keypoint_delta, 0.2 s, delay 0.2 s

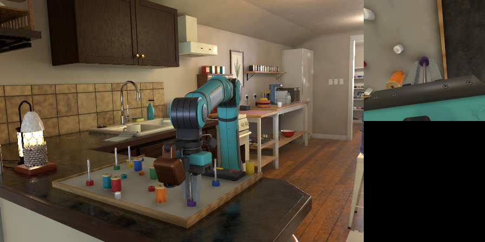R 15 298 794, 0 100 0, 81 0 -59, 24. Camera 337, 0 12 99, 100 4 0

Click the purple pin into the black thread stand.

R500500499520500486481500515
